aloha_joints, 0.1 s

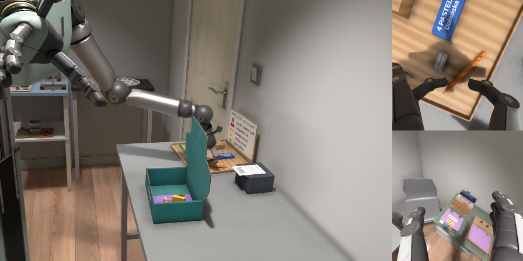R joints 37 124 -22 141 -71 -28 -121, 412 -578 560, 61 -61 -50, -51 -79 34, 126, tips 0 -75 145, 23 74 147, 0 74 147, -23 74 147. L joints 24 15 -8 66 -13 -79 151, 626 366 38, 15 25 -96, 71 -70 -7, 35, tips 0 28 129, 23 -102 130, 0 -25 131, -23 -102 130. Torso joints 889. Base. Camera 635 -1045 695, -5 94 -35, 99 8 8
[0.412, 0.268, -0.147, 1.146, -0.226, -1.380, 2.631, 0.28, 0.000, 0.028, 0.129, 0.023, -0.102, 0.130, 0.000, -0.025, 0.131, -0.023, -0.102, 0.130, 0.652, 2.173, -0.391, 2.467, -1.243, -0.489, -2.115, 1.00, 0.000, -0.075, 0.145, 0.023, 0.074, 0.147, 0.000, 0.074, 0.147, -0.023, 0.074, 0.147, 0.889, 0.000, 0.000, 0.000]

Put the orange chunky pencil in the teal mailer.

[0.425, 0.268, -0.166, 1.090, -0.209, -1.333, 2.627, 0.28, 0.000, 0.028, 0.129, 0.023, -0.103, 0.129, 0.000, -0.025, 0.131, -0.023, -0.104, 0.129, 0.654, 2.173, -0.392, 2.467, -1.243, -0.489, -2.115, 1.00, 0.000, -0.075, 0.145, 0.023, 0.074, 0.147, 0.000, 0.074, 0.147, -0.023, 0.074, 0.147, 0.889, 0.000, 0.000, 0.000]
